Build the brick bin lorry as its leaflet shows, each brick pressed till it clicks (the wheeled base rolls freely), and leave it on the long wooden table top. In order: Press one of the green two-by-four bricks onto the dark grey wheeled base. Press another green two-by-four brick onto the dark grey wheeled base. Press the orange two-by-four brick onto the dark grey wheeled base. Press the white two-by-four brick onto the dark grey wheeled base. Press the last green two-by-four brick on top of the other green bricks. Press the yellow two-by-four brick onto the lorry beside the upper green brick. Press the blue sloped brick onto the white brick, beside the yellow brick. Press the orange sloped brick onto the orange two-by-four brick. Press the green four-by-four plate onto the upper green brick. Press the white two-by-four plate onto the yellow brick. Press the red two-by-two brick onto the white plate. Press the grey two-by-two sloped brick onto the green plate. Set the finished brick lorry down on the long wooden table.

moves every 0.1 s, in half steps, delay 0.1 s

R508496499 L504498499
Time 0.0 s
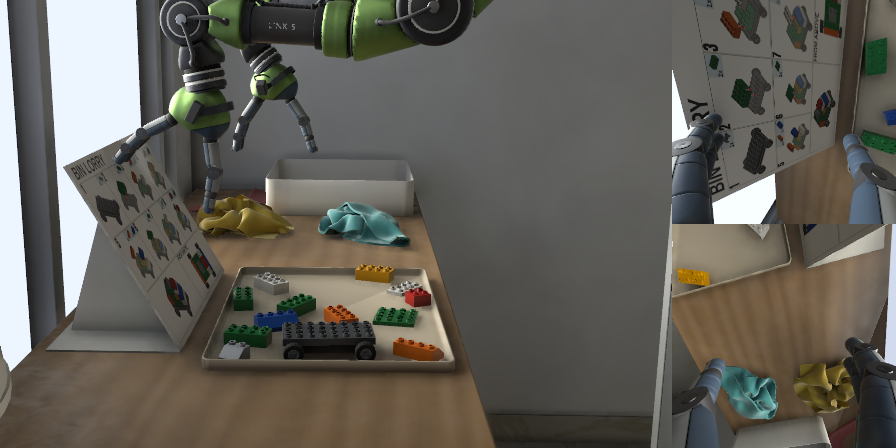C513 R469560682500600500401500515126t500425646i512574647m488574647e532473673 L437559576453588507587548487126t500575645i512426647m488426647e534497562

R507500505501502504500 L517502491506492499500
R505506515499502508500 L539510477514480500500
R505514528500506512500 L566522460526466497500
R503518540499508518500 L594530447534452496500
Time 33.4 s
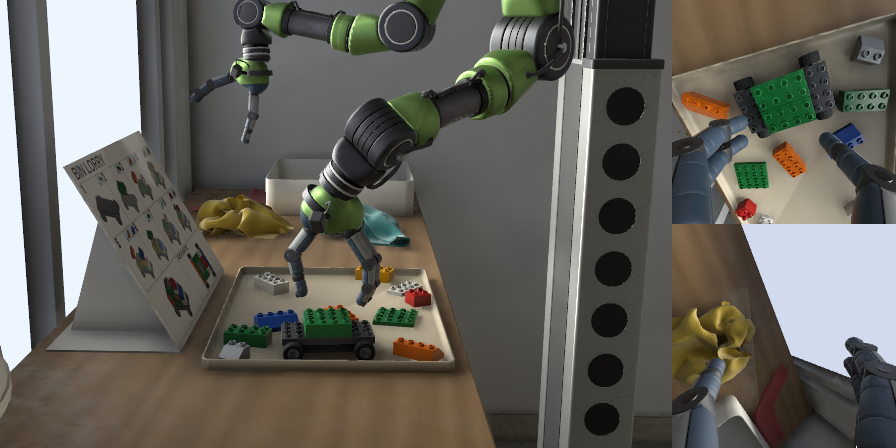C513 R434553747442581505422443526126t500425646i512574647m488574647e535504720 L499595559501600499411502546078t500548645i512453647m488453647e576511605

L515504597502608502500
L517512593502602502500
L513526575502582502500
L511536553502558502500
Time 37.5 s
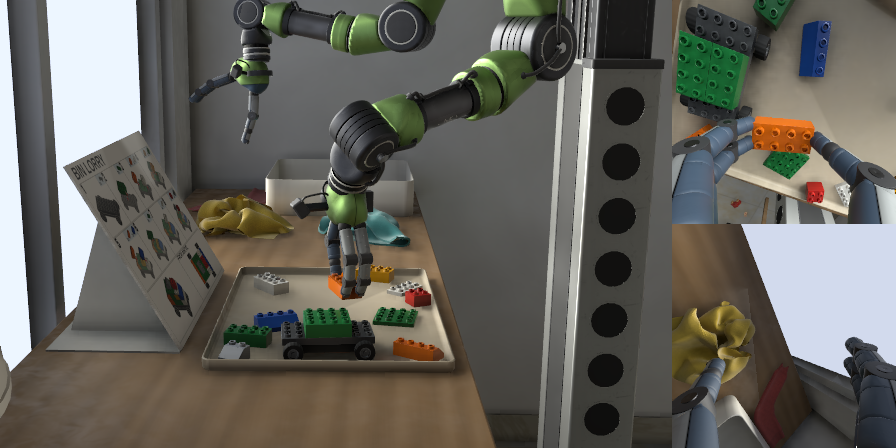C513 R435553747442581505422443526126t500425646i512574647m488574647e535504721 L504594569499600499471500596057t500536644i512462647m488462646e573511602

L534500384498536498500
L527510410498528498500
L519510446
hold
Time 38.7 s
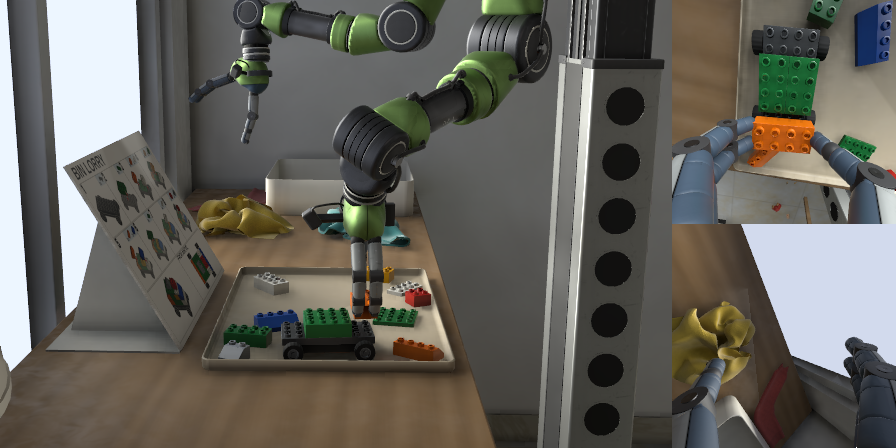C513 R434553747442581505422443526126t500425646i512574647m488574647e535504720 L509597550500600499492501600057t500536644i512462647m488462646e564511593

L498524500
L500518500
L500512500
L502508500
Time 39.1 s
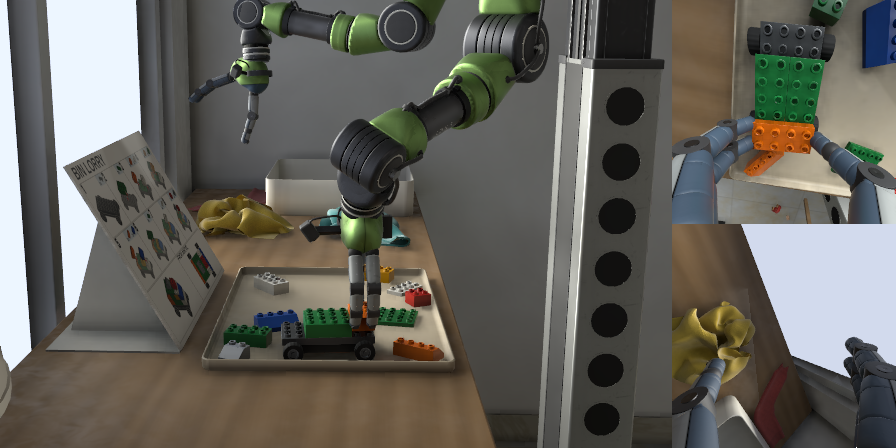C513 R434553747442581505422443526126t500425646i512574647m488574647e535504720 L509601550500600499492501600057t500536644i512462647m488462646e563511592

L502506500
L502506500
hold
hold
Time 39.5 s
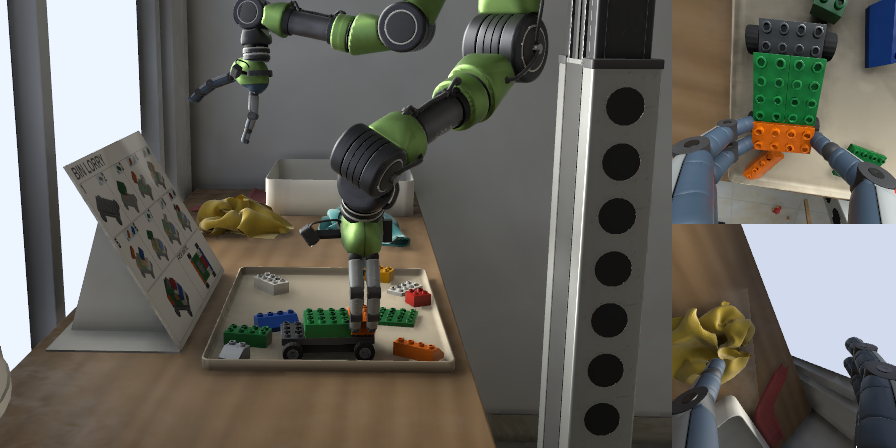C513 R434553747442581505422443526126t500425646i512574647m488574647e535504720 L509601550500600499492502600057t500536644i512462646m488462646e563511592

hold
L502512500
L502518500
L502526500
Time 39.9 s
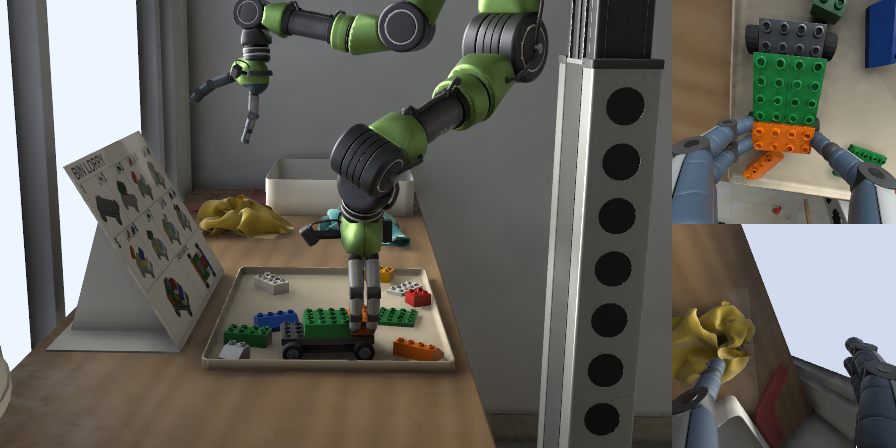C513 R434553747442581505422443526126t500425646i512574647m488574647e535504721 L509602550500600498492502600057t500536644i512462646m488462646e563511591

L504530501
L504530501t500466489i500528494m500528494
L504522501
L506510501
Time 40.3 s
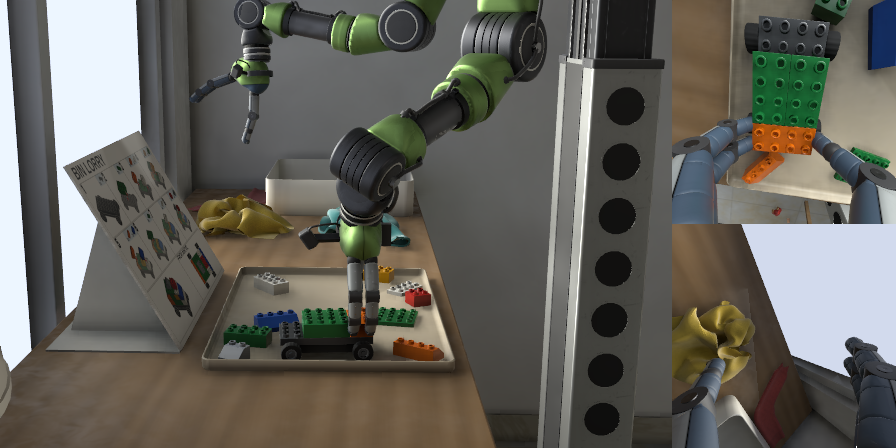C513 R435553748442581505423443526126t500425646i512574647m488574647e535504721 L508603549500600498492502600057t500536644i512462646m488462646e562511591

L506500501
L506498501
hold
hold
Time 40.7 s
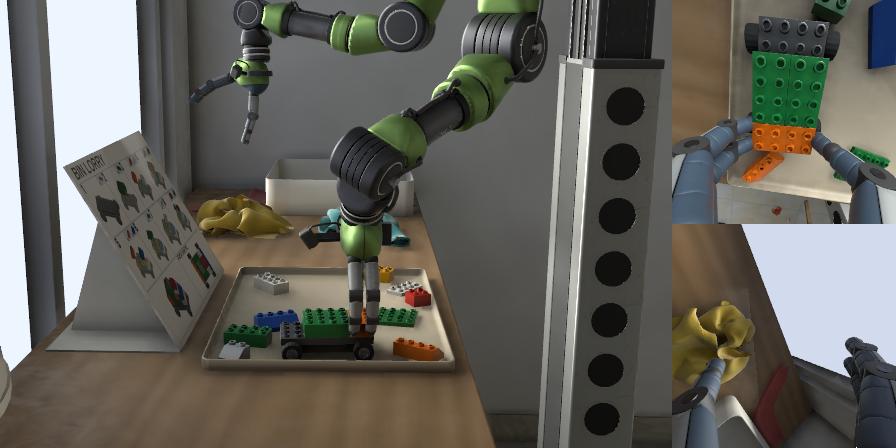C513 R434553747442581505422443526126t500425646i512574647m488574647e535504721 L508602549500600498492502600057t500536644i512462646m488462646e563511592

hold
hold
hold
Lt500477495i500519497m500519497
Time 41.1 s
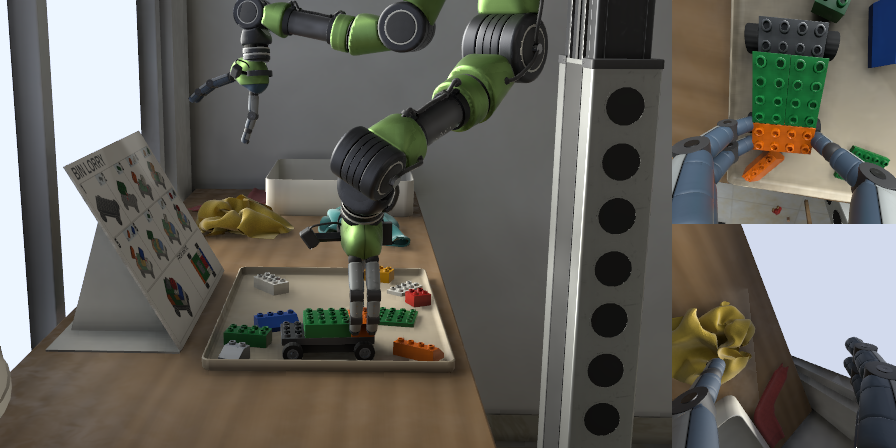C513 R434553747442581505422443526126t500425646i512574647m488574647e535504720 L509602550500600498492502600057t500536644i512462646m488462646e563511592

L500498500t500494500i500505500m500505500
L500496502t500501500i500499500m500499500
L500490502t500502500i500498500m500498500
L499474508500498500500t500503500i500497500m500497500
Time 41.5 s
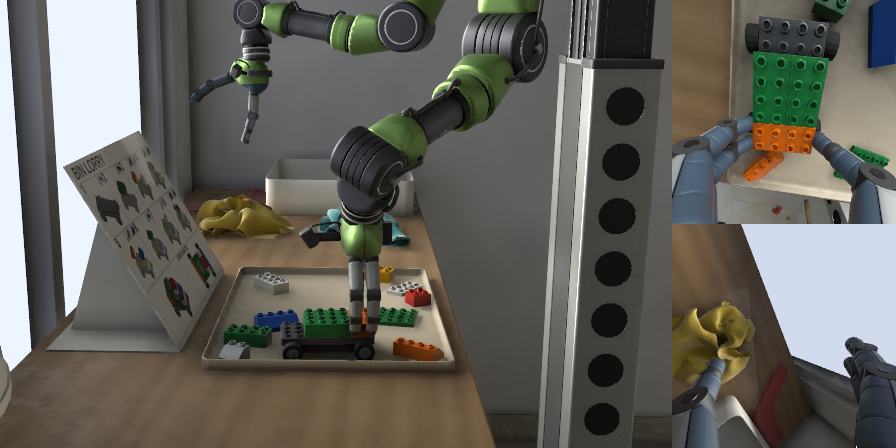C513 R434553747442581505422443526126t500425646i512574647m488574647e535504720 L509602550500600498492502600061t500538644i512460647m488460647e563511592

L495458515500496500500t500505500i500495500m500495500
L483454540500492500500t500510501i500492500m500492500
L471462564500486500500t500508501i500495500m500495500
L454478594500480502500m500497500
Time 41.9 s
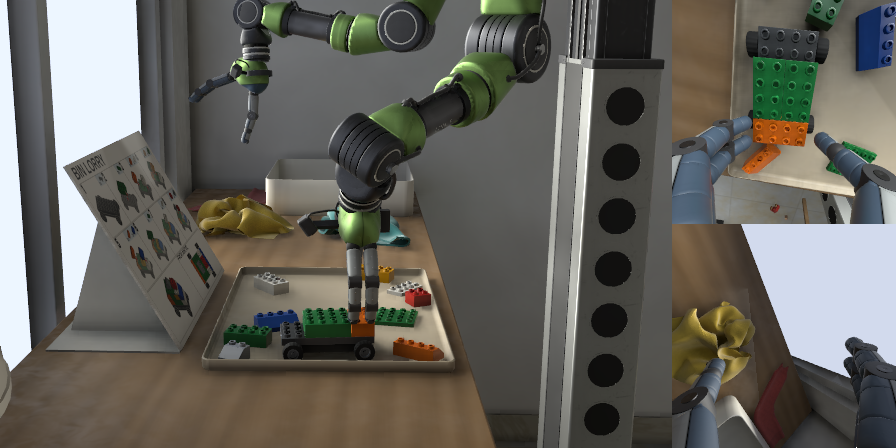C513 R434553747442581505422443526126t500425646i512574647m488574647e535504720 L507597553501600498489502599074t500546645i512454647m488455647e566511595

L443490614500474502500t500501500
L437496627502472502500
L436498633502470502500
L435498636502470502500
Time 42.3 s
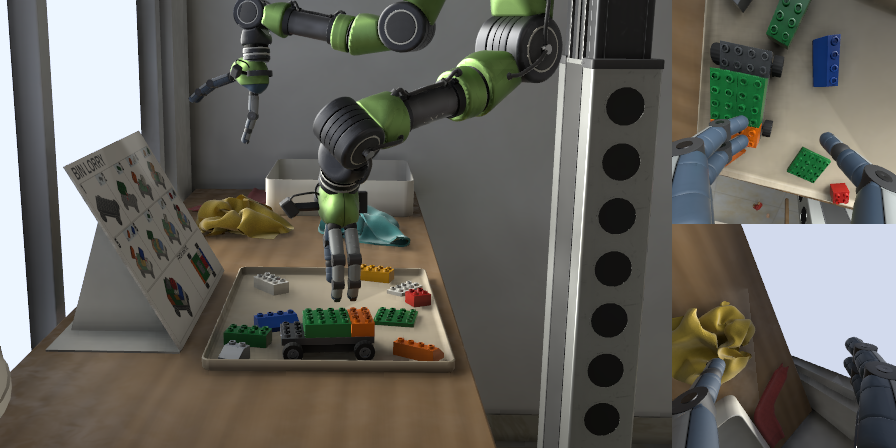C513 R434553747442581505422443526126t500425646i512574647m488574647e535504720 L498595570501600498476502597078t500548645i512453647m488453647e571511600

L433498636503470504500
L433498636503470504500
L433500636503470504500
L433500638503470504500
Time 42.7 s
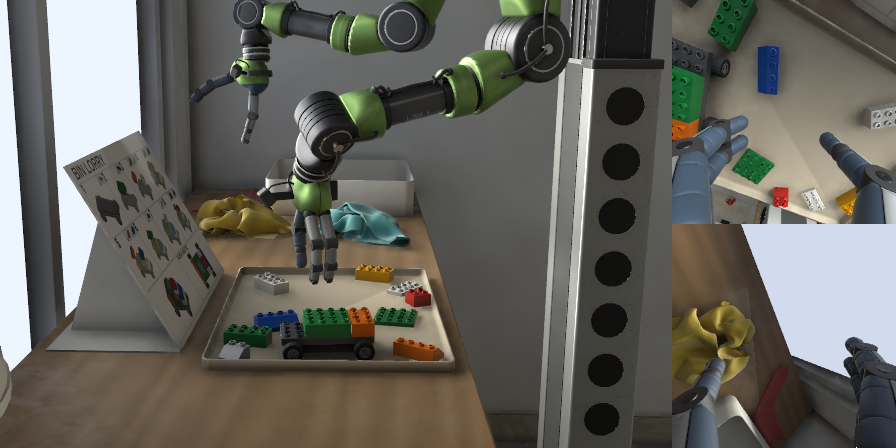C513 R434553747442581505422443526126t500425646i512574647m488574647e535504720 L488595591501600498461502592078t500548645i512453647m488453647e573511599

L433500636503470504500
L434504634505470503500
L437510625505472503500
L451524598502478502500
